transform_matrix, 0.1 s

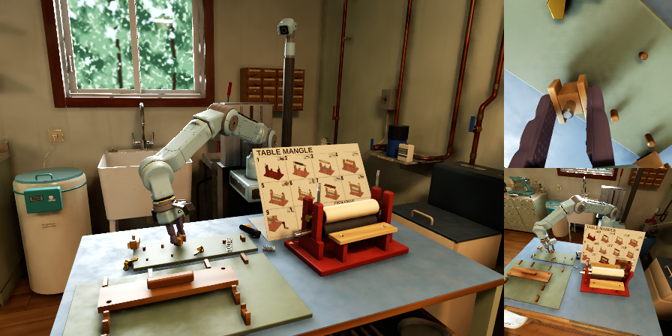R 555 -466 38, 17 20 -96, 75 -66 0, 29. Base. Camera 1430 -557 454, -91 34 -23, 35 94 1
matrix: 0.634 0.754 0.172 0.555 0.726 -0.657 0.203 -0.466 0.266 -0.004 -0.964 0.038; gripper: 0.029
base: 0.000 0.000 0.000

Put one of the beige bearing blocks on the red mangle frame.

matrix: 0.634 0.754 0.173 0.555 0.726 -0.657 0.203 -0.466 0.266 -0.003 -0.964 0.052; gripper: 0.001
